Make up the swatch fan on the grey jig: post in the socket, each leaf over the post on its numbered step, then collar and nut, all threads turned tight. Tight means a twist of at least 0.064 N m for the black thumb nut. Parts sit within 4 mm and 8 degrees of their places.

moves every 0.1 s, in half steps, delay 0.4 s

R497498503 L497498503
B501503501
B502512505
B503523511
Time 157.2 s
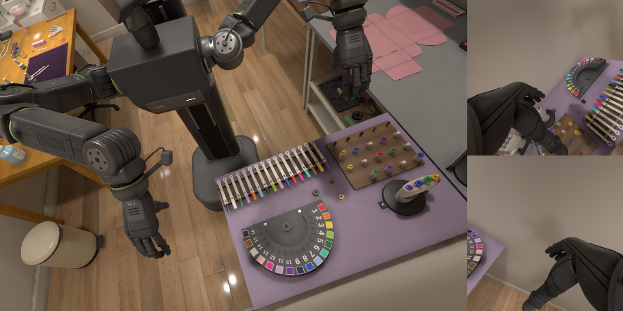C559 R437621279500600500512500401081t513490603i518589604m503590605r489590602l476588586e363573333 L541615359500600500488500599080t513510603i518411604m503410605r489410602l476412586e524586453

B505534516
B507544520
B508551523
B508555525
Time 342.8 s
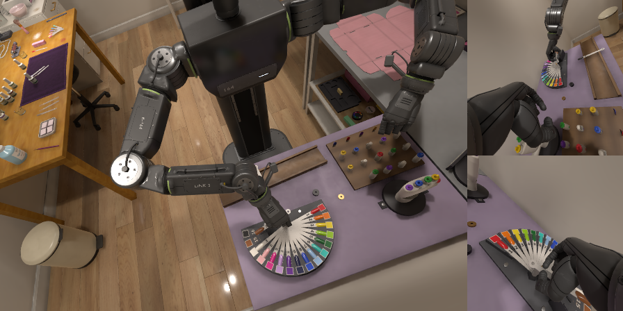C559 R498683295513599507548500413000t514529591i515547592m506536559r492534552l482534547e405628319 L572650344500600500559500581006t514475591i515447592m506464563r492466555l482467550e604608434

hold
hold
R498500500500498498500
R498500500501498496500
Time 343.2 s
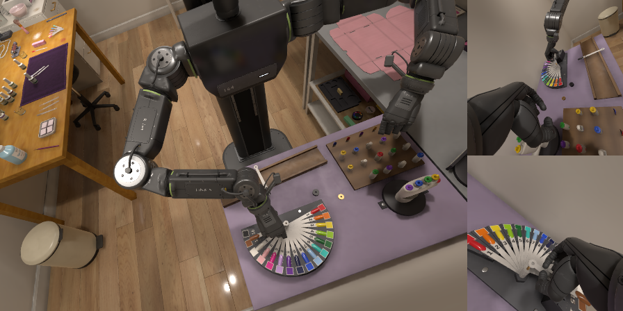C559 R496687290514599505537499407000t514529591i515547592m506536559r492534552l482534547e406630319 L572650344500600500559500581006t514475591i515447592m506464563r492466555l482467550e604608434

R498500500501496494500
R498500501501496494500
R498502501
R498506501
R500508502499498498500
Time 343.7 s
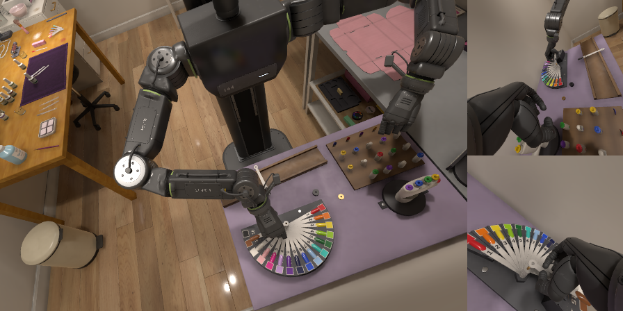C559 R496687290515599505538499408000t514529591i515547592m506536559r492534552l482534547e405631319 L572650344500600500559500581006t514475591i515447592m506464563r492466555l482467550e604608434

R500508502
hold
R498500501
hold
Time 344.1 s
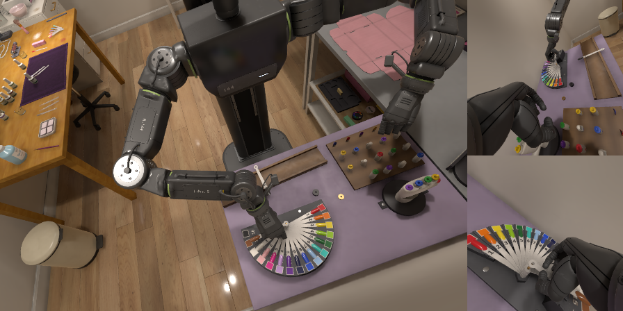C559 R496688290517598506540499408000t514529591i515547592m506536559r492534552l482534547e405631320 L572650344500600500559500581006t514475591i515447592m506464563r492466555l482467550e604608434

hold
R498504501502502500500
R498508501504502501500
R498510501
R500508502502500499500e502498499
R498508501
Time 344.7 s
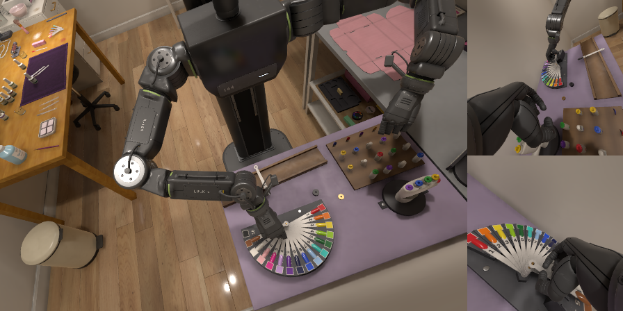C559 R496688290517598506540498408000t514529591i515547592m506536559r492534552l482534547e404632320 L572650344500600500559500581006t514475591i515447592m506464563r492466555l482467550e604608434

R498506501500500498500
R498504500500500498500
hold
hold
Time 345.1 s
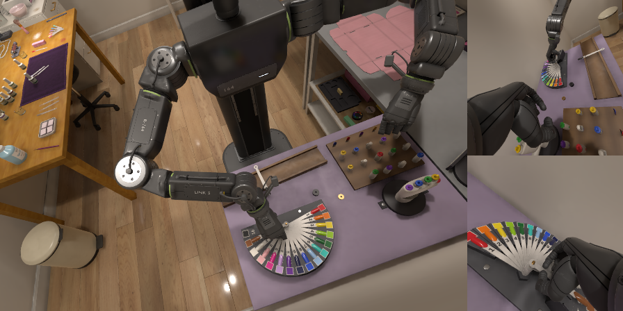C559 R496690290517598507539500408000t514529591i515547592m506536559r492534552l482534547e405632320 L572650344500600500559500581006t514475591i515447592m506464563r492466555l482467550e604608434

hold
Rt501502499
Rt500501500i500499500
Rt500499500i500501500
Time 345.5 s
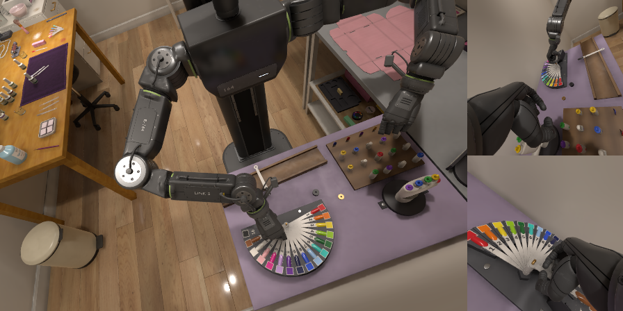C559 R496691290518598508539500408000t514529591i515547592m506536559r492534552l482534547e405632320 L572650344500600500559500581006t514475591i515447592m506464563r492466555l482467550e604608434

Rt500498500i500502500
Rt500497500i500503500
Rt500497500i499505500m500500502r500500501l500500501
Rm500500503r500500502l500499502
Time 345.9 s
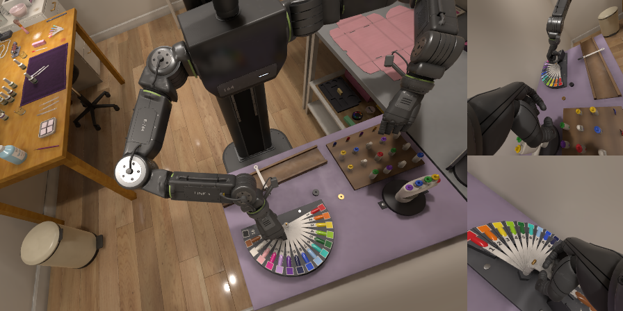C559 R496691290518598508539500408000t515529591i515547592m506536559r492534552l482534547e405632320 L572650344500600500559500581006t514475591i515447592m506464563r492466555l482467550e604608434

hold
R498496501r500500502l500499502
R498488501m499500501
R497478503500498500500t500501500
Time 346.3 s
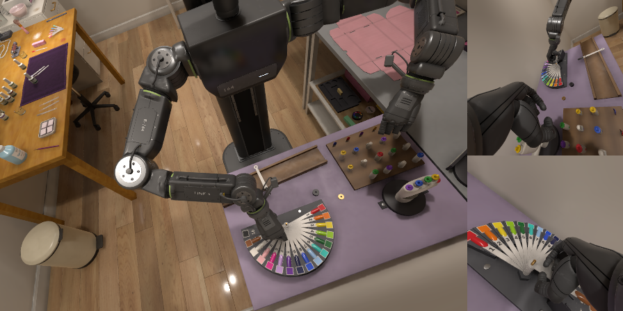C559 R496691290518598508539500408005t514526591i515552592m506536560r492534553l482534548e405632320 L572650344500600500559500581006t514475591i515447592m506464563r492466555l482467550e604608434

R495464513500490500500
R491456529500478500500
R485466552500460500500
R482484572500442500500
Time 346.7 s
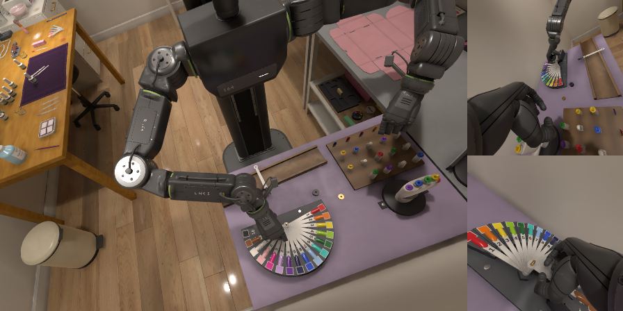C559 R496690290518598508539500408006t514525591i515553592m505536562r492534555l482533550e405632320 L572650344500600500559500581006t514475591i515447592m506464563r492466555l482467550e604608434

R476500585500432500500e455474513
R475506589500426500500e460472512
R475508591500426500500e468474510
R477508591500426500500e475476508
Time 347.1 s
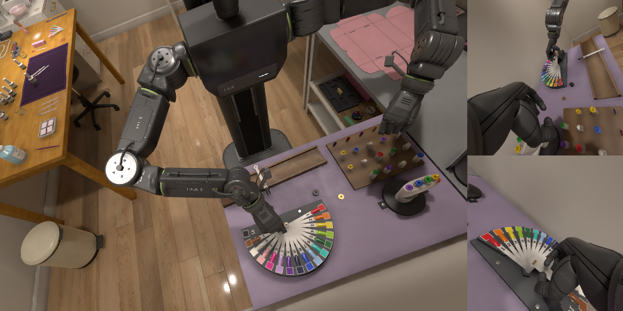C559 R494684297516598511558500418005t514526591i515553592m505536562r492534555l482533550e399628321 L572650344500600500559500581006t514475591i515447592m506464563r492466555l482467550e604608434

R477506591500426500500e484476504
R477506591500426500500e492474500
R477506591500426500500
R478508592500426500500
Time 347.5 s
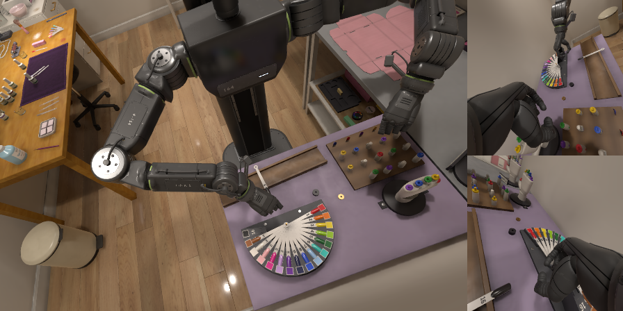C559 R490685311510598516584500446005t514526591i515553592m505536562r492534555l482533550e394624323 L572650344500600500559500581006t514475591i515447592m506464563r492466555l482467550e604608434

R478508592500426502500
R479514590500428502500
R481530574500440500500
R486546554502456500500
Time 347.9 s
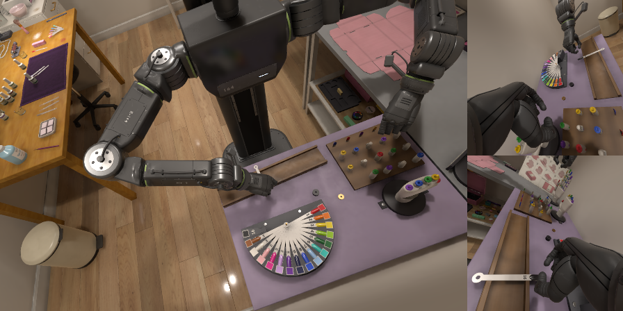C559 R485686329501598517600500493005t514526591i515553592m505536562r492534555l482533550e391619323 L572650344500600500559500581006t514475591i515447592m506464563r492466555l482467550e604608434

R490550530502476500500
R494540515
hold
hold
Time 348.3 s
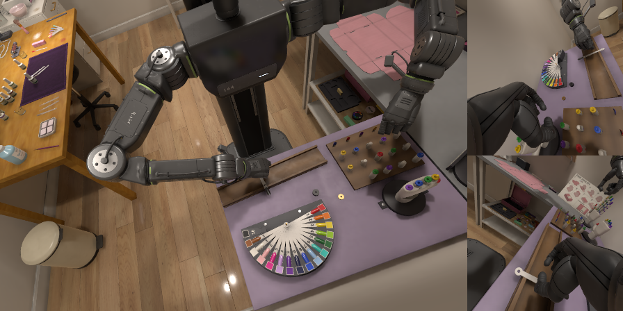C559 R482691342495599516595500530005t514526591i515553592m505536562r492534555l482533550e394622322 L572650344500600500559500581006t514475591i515447592m506464563r492466555l482467550e604608434

R500502502
hold
hold
hold
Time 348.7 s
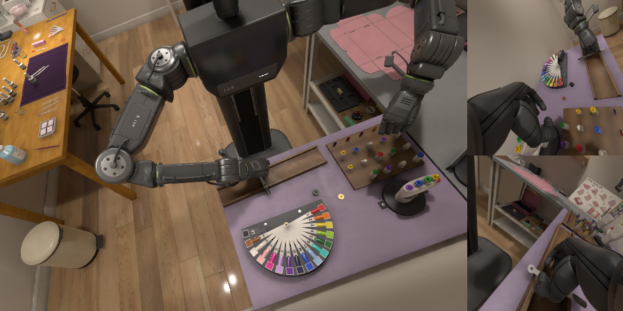C559 R482696343494598516594500534005t514526591i515553592m505536562r492534555l482533550e395625322 L572650344500600500559500581006t514475591i515447592m506464563r492466555l482467550e604608434

hold
R497504497500498500500
R497510495
R497516495500496500500
R497516497
hold
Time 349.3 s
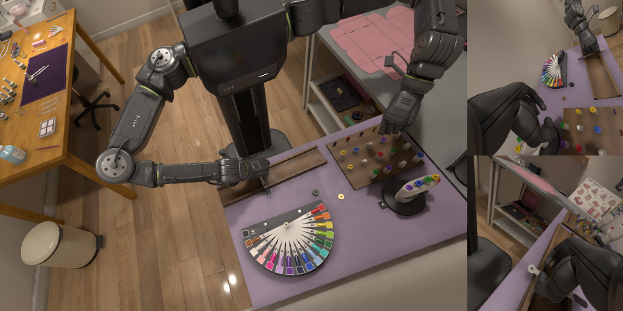C559 R482696343494598516594500534005t514526591i515553592m505536562r492534555l482533550e395625322 L572650344500600500559500581006t514475591i515447592m506464563r492466555l482467550e604608434

R498504501
hold
Rt500504500i501495500
hold
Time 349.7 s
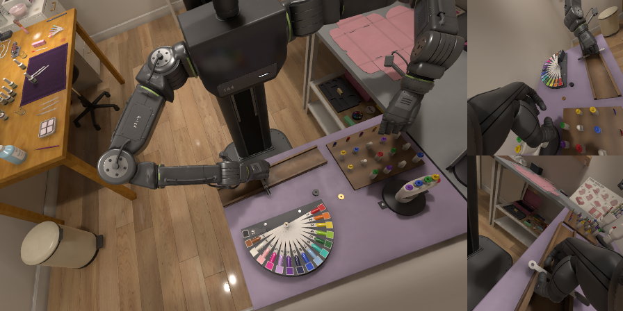C559 R481699342493598516593500536005t514526591i515553592m505536562r492534555l482533550e396626322 L572650344500600500559500581006t514475591i515447592m506464563r492466555l482467550e604608434

Rt500504500i500495500
Rt500503500i500495500
Rt500500499i500497500
Ri500498498
R498498501m500500498r500500498l501501499
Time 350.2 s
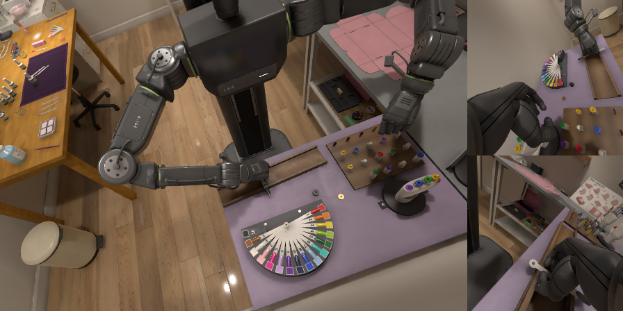C559 R481699342493598516593500536000t514529591i516549592m505536562r492534555l482533550e396626322 L572650344500600500559500581006t514475591i515447592m506464563r492466555l482467550e604608434

R498492501t500503499i500497499l501501498
R500486502m500500498r500500498
R500482502i500498500m500500498r500500498l500500498
R500484502
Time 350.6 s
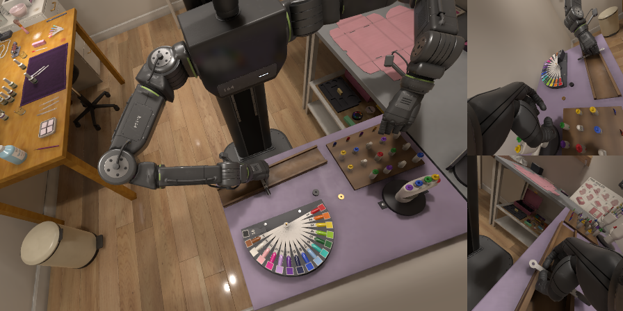C559 R481699342493598516593500536000t514529591i515547592m505536562r492534555l482533550e396626322 L572650344500600500559500581006t514475591i515447592m506464563r492466555l482467550e604608434

Rm500501499
hold
hold
hold
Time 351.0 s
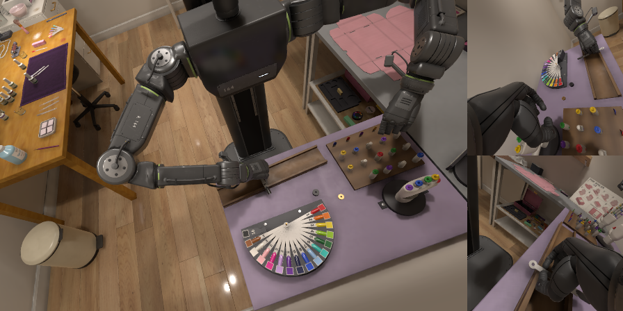C559 R481697342493598516593500536000t514529591i515547592m505536559r492534553l482533548e395626322 L572650344500600500559500581006t514475591i515447592m506464563r492466555l482467550e604608434

R498490500e500490498
R498476500500502500500e499482498
R499454496500506500500
R501438488500514500500
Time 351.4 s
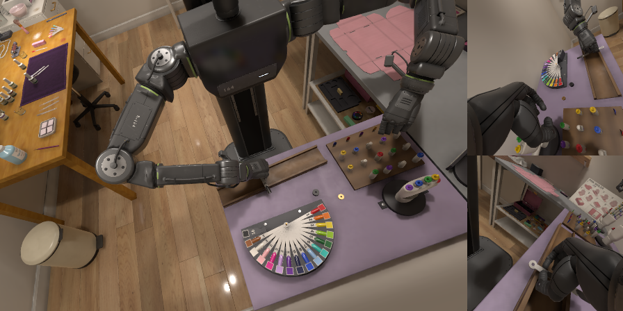C559 R481696342493598516593500536000t514529591i515547592m505537558r492534552l482533547e395625322 L572650344500600500559500581006t514475591i515447592m506464563r492466555l482467550e604608434

R508438469500532498500
R511452449500552498500
R515472436500566498500
R516488430499572498500
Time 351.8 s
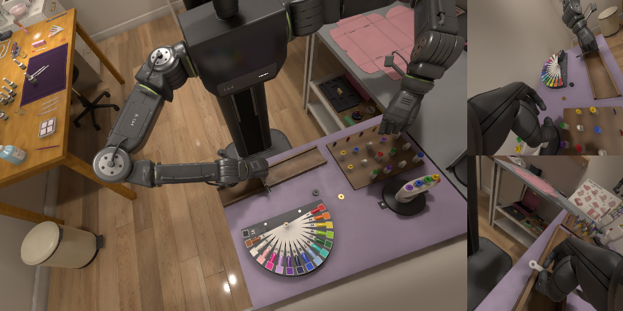C559 R481691342494598516594500534000t514529591i515547592m505537558r492534552l482533547e394621322 L572650344500600500559500581006t514475591i515447592m506464563r492466555l482467550e604608434

R516496430498572500500
R518500430499574498500
R518500430499574498500
R518500430499574498500
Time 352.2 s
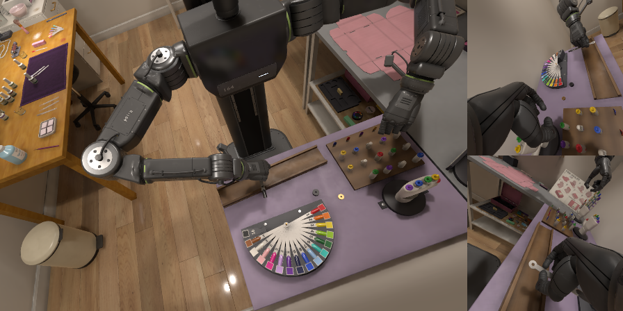C559 R484683333499598518600500504000t514529591i515547592m505537558r492534552l482533547e390618323 L572650344500600500559500581006t514475591i515447592m506464563r492466555l482467550e604608434

R516500430499574498500e520528495
R518500430497574497500t501502499i501497498
R518500430496574499500
R518500430498574500500
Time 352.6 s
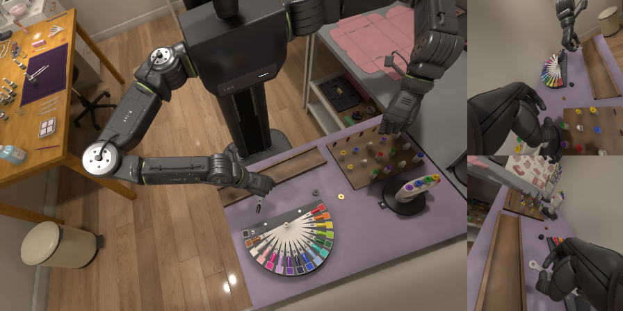C559 R488683320508598516592499460000t514529591i515547592m505537558r492534552l482533547e390622324 L572650344500600500559500581006t514475591i515447592m506464563r492466555l482467550e604608434

R518500430498574500500
R517500432498574500500
R516502438496570499500e560522482
R514506446496560499500
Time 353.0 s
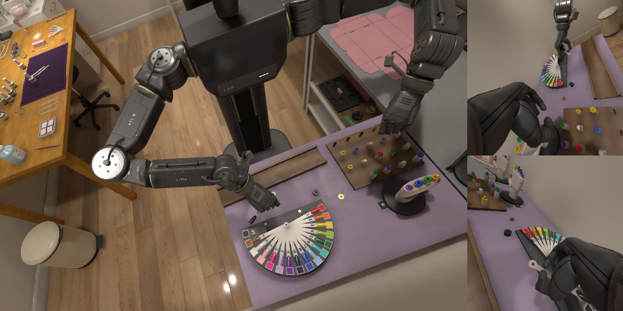C559 R491683308514598511566499425000t515529591i516547592m505537558r492534552l482533547e396627322 L572650344500600500559500581006t514475591i515447592m506464563r492466555l482467550e604608434

R509514463498542500500
R505520481500524500500
R500516494
hold
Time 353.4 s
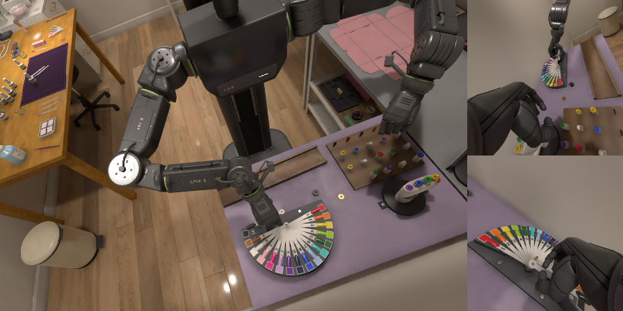C559 R495683295518598503528498404000t515529591i516547592m505537558r492534552l482533547e405631320 L572650344500600500559500581006t514475591i515447592m506464563r492466555l482467550e604608434

R498502501
hold
hold
R498500501502498500500
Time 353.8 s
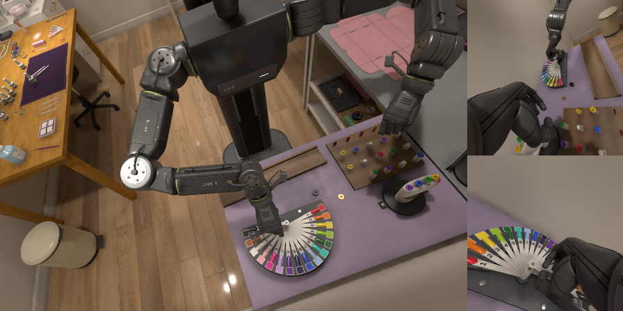C559 R496686291519598500514498401000t515529591i516547592m505537558r492534552l482533547e409633319 L572650344500600500559500581006t514475591i515447592m506464563r492466555l482467550e604608434

R498500500506496500500
R498500500510496501500
R498502500512496501500
R498504500508496500500
R498506501
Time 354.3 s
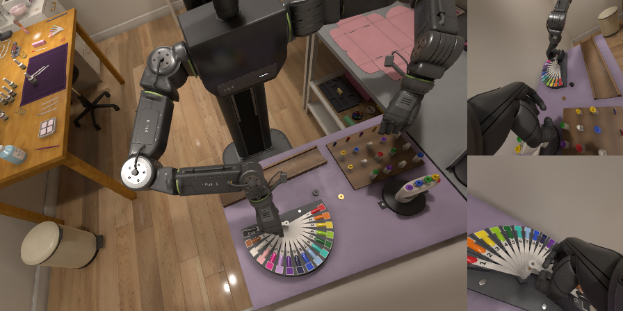C559 R496687291518598501514498401000t515529591i516547592m505537558r492534552l482533547e409633319 L572650344500600500559500581006t514475591i515447592m506464563r492466555l482467550e604608434

R498506501
R498506501500500500500
hold
hold
